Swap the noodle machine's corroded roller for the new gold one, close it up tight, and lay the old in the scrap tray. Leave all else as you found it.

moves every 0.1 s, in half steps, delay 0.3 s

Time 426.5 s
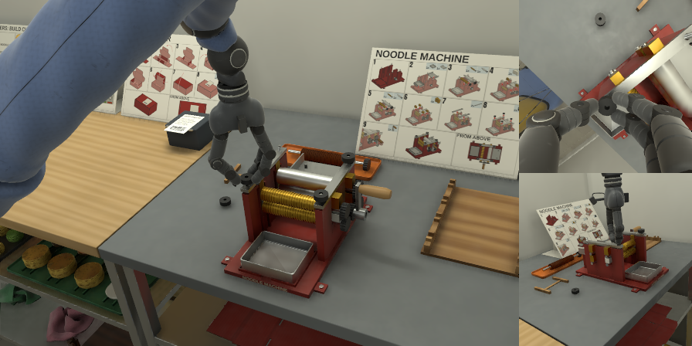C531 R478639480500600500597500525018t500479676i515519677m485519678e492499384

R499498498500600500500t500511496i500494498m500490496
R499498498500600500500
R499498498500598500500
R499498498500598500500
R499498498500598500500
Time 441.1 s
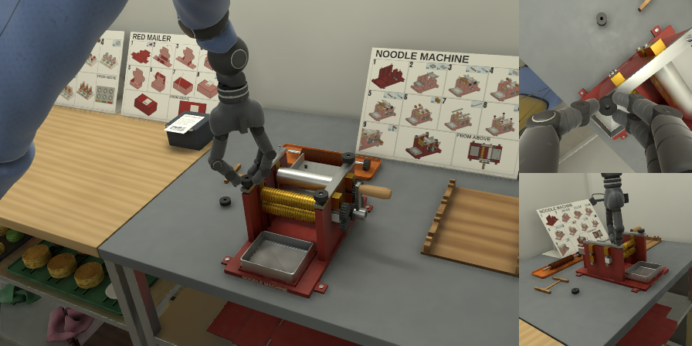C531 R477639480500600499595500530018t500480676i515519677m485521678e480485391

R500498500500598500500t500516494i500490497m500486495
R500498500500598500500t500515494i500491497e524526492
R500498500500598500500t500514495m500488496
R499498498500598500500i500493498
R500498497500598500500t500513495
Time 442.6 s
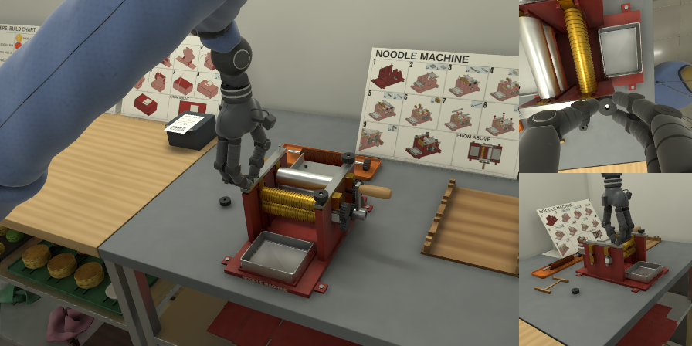C531 R479639480500600500434500425018t500479676i515519677m485521678e495502383

R496498495498598501500t500511496i500494498
R496498495498600501500t500513495i500493498m500489496
R495498496500600500500
R495498496500598500500
R495498496498598501500e512520499
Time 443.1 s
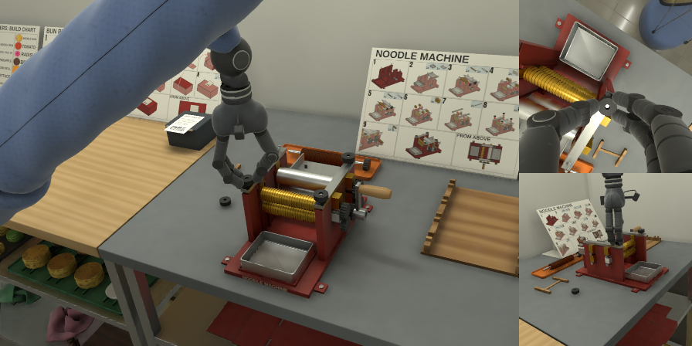C531 R479640480500600500401500514017t500480676i515519677m485521678e499508381

R495498496498598501500
R493498497500598500500
R494498499500598500500
R494498499500598500500
R494498499500598500500e511522502
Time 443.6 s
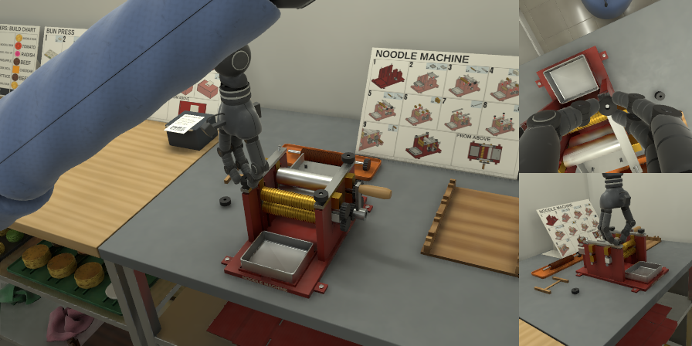C531 R479640479500600500443500582017t500480676i515519677m485521678e502514380

R494498499500598500500
R496498501498598501500
R496496501500588503500t500508497i500496499m500493498
R497496500500550500500t500502500i500499500m500498500
R496494498502512499500t500499500i500501500m500501500
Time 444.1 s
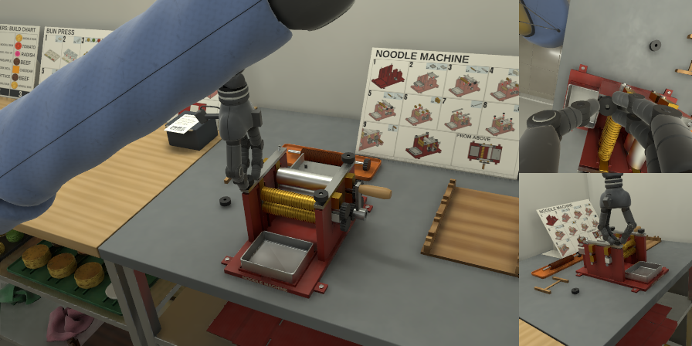C531 R478640479500600500538500593017t500480676i515519677m485521678e505519380

R496494498500480500500t500498500i500502500m500502500
R498494497500454500500t500497499i500504499m500503499e494488499
R500494497500428500500t500495500i500505500m500504500
R499494496502410499500t500494500i500505501m500504500
R500496497502402499500t500496500
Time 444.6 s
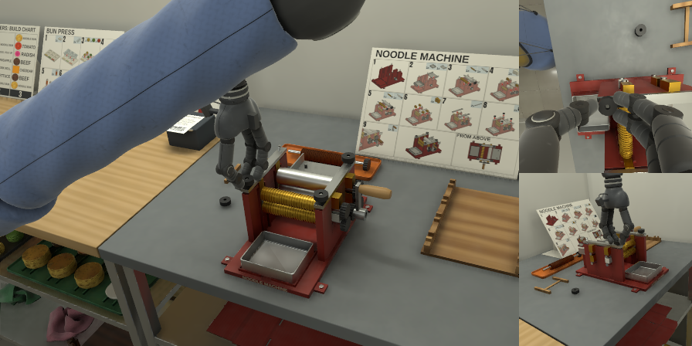C531 R478639480500600500556500583022t500477676i515521678m485523678e506522379

R500496497500400500500t500498500
R502496499500400500500i500501500e488480504
R500496500502402499500i500501500
R500496497502402499500
R499496498500400500500
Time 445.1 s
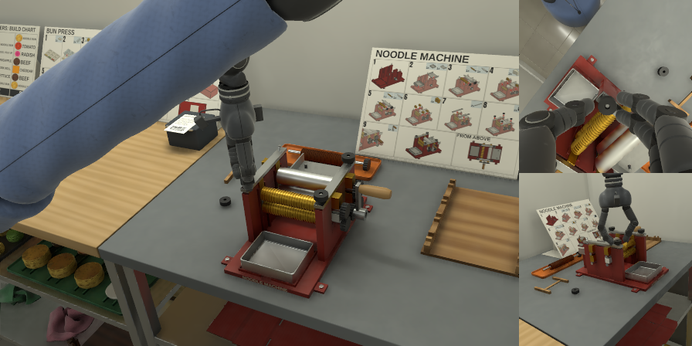C531 R478639479500600500475500597032t500472676i515526678m485527678e504517380

R499498498500400500500
R500498500502400499500e487480507
R500496500502402499500
R499496498502402499500
R497498500500402500500
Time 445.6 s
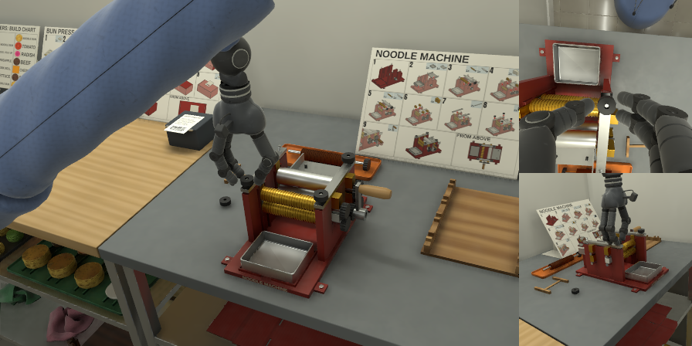C531 R479639480500600500408500539033t500472676i515527678m485527678e501511380

R498498501500400500500
R498498501502400499500t500508500i500495500m500494500e487480509
R497498500502402499500t500509500
R496498498502420499500t500504500i500495500
R496500498500458500500t500504500i500495500m500494500
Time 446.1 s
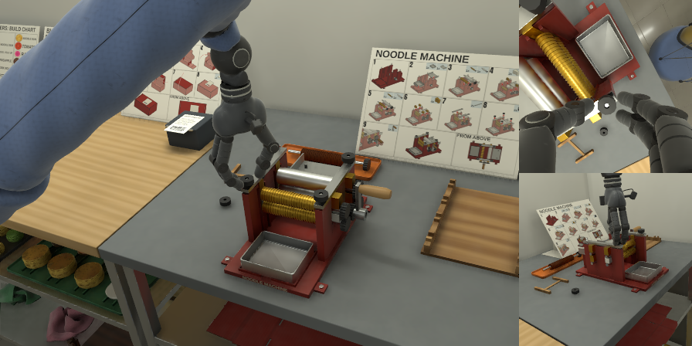C531 R479639480500600500413500451032t500472676i515527678m485527678e497506382

R498500497500504500500t500504499i500497499m500496499
R499500498500550500500t500517494i500489496m500488496
R498500497500580500500t500527487i500482492m500480491
R499498496500592500500i500482493e517522493
R498496494500592500500t500524489m500482493
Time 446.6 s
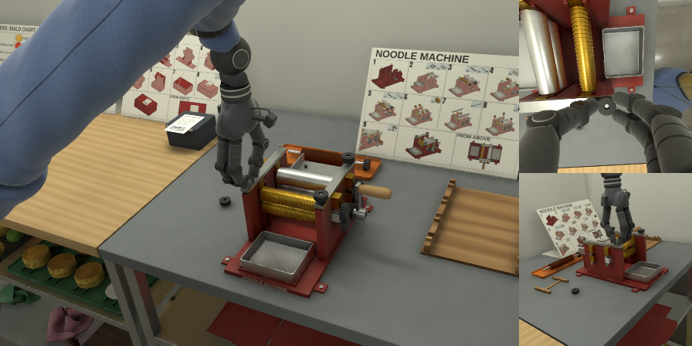C531 R479639480500600500437500423019t500478677i515520678m485521679e495502384

R495496494500592500500
R495496494500592500500
R496496495500590500500t500523490e514522495
R495496496500590500500
R495496496500592500500
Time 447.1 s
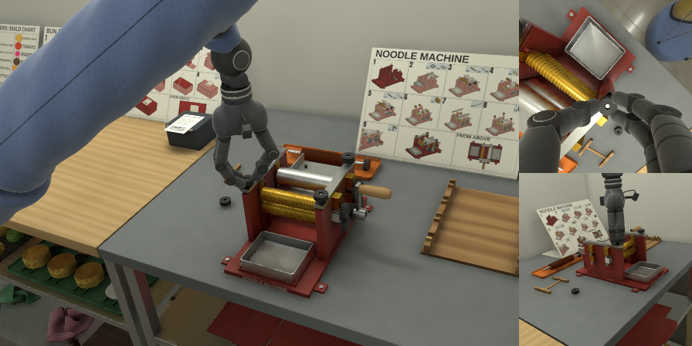C531 R479640480500600500400500494015t500481676i515518677m485519677e498507382

R495496496498592501500t500522490i500484494m500483494
R495496496498592501500i500485494e512520499
R493496497500590500500t500521491m500484494
R493496497500590500500i500486495
R494496499501574502500t500519493i500488496m500486495
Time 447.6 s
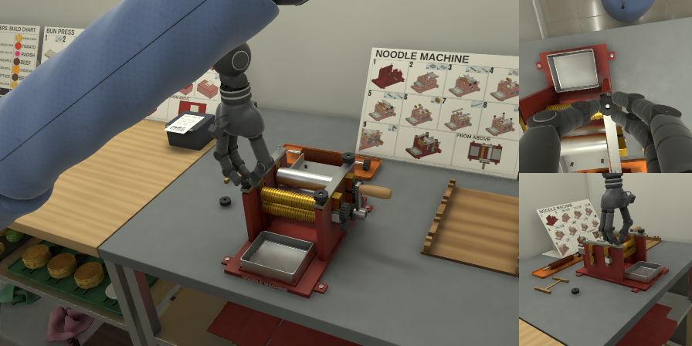C531 R479640479500600500429500571015t500481676i515518677m485519678e502513380

R496496498500540500500t500520491i500487495m500484494
hold
Rt500519492i500488495m500484494
Rt500518492i500488496m500485494
R497496500501514502500
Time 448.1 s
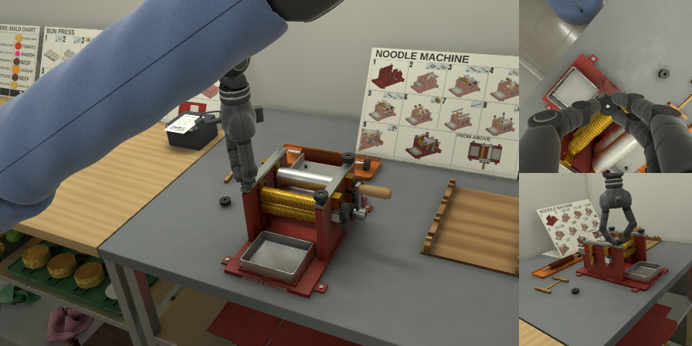C531 R478640479500600500480500598015t500481676i515518677m485520678e504517380

R496496501501542502500e506508498
R496496501500552500500t500517493i500489496m500485495
R497496500500532500500i500491497
R498498501502512499500
R500498500m500483494
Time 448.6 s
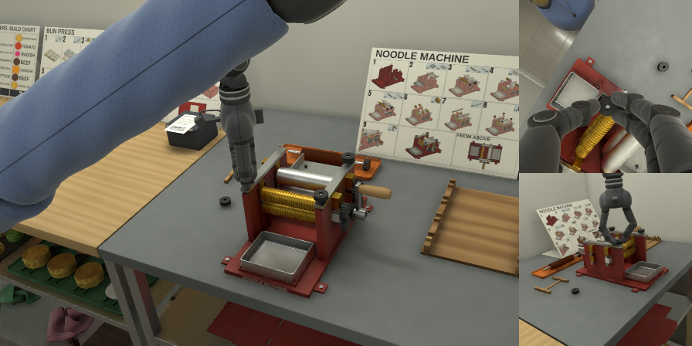C531 R478640479500600500493500600015t500481676i515517677m485521678e504517379

hold
Rt500510496i500496498m500490497
Rt500501500i500499500m500499500
Rt500499500i500501500m500501500
R502496499500502500500t500498500i500503500m500503500
Rt500497500i500505500m500504500
Rt500494500i500510501m500506500
Rt500493500i500512501m500504500
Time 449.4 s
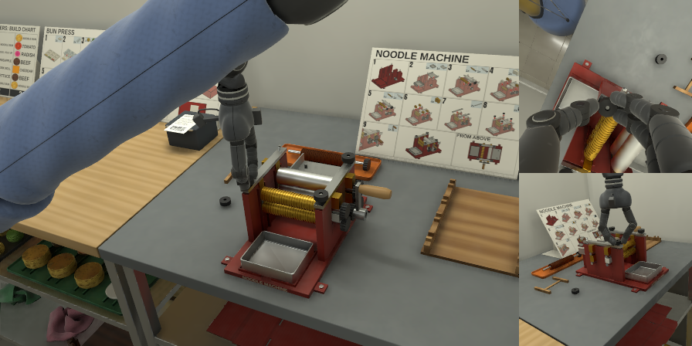C531 R478640479500600500506500600018t500479676i515516677m485522679e505518380

R499496498t500496500i500511501m500502500
Ri500505500
Ri500501500m500499499
R497486500i500498500
R499462498500498500500
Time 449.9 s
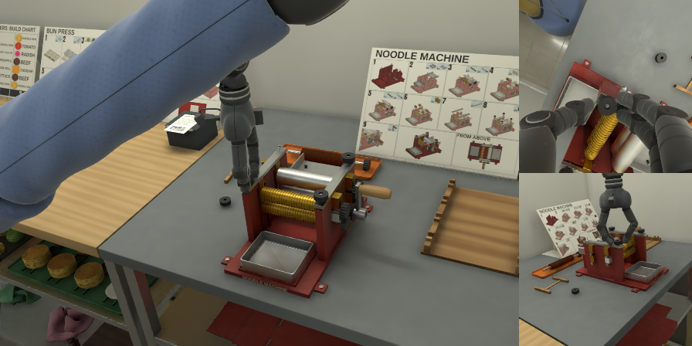C531 R478640479500600500507500600034t500471677i515528678m485528679e505518379

R494446509500482500500t500497500i500502500m500503500
R482448530500450500500
R473468551500424500500e485476555
R469494567500414500500e488482575
R467512571500414500500e489490584
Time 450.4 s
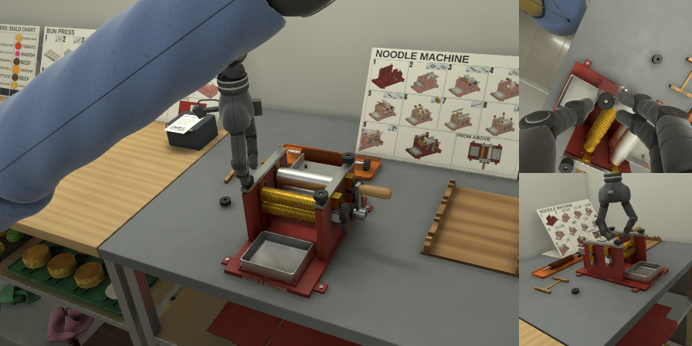C531 R478634480500600500502500600034t500471677i515528678m485528678e503515379

R467524571502414499500e493502583
R468530565503412500500e500516579
R468536562503410500500e502524578
R470544561503410500500e498524580
R470554561503408500500
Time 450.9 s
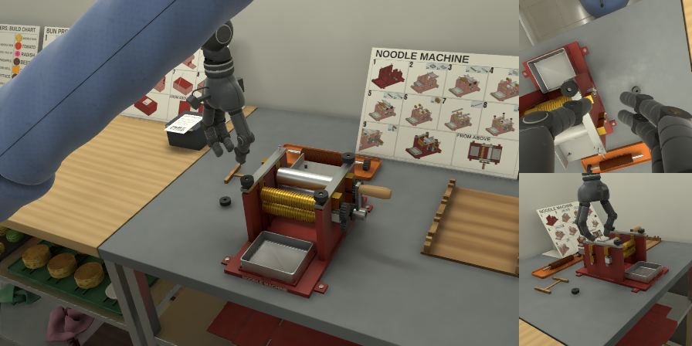C531 R470633497500600499433501574039t500468677i515531678m485530678e498509399

R470562558503402500500
R475568550503400500500
R479574540503402500500
R487572527506412501500
R492564513506426501500
